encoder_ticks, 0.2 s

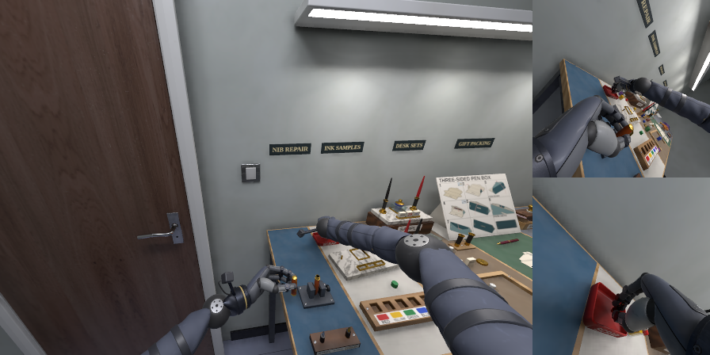R joints 85 30 -119 47 40 -41 67, 780 -419 37, 18 -43 -88, 94 -20 29, 4, tips 16 34 124, 24 54 126, 7 54 126, -10 43 56, -22 41 51. L joints 39 16 -60 84 113 -17 17, 519 -162 106, -29 -96 -5, -96 29 0, 12, tips 15 -32 124, 21 -58 125, 4 -59 125, -13 -57 121, -27 -55 109. Torso joints 722. Base. Camera 142 -17 593, 92 -17 -36, -18 -98 0
3020,2394,699,2587,2504,1577,2810,4,16,34,124,24,54,126,7,54,126,-10,43,56,-22,41,51,2494,2227,1360,3007,3328,1858,2238,12,15,-32,124,21,-58,125,4,-59,125,-13,-57,121,-27,-55,109,722,0,0,2048

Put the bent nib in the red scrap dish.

3020,2394,699,2587,2504,1578,2810,9,16,32,124,24,57,126,7,57,126,-11,43,56,-21,41,51,2494,2227,1360,3007,3328,1858,2238,0,15,-43,121,20,-50,123,4,-56,124,-13,-55,121,-27,-55,109,722,0,0,2048
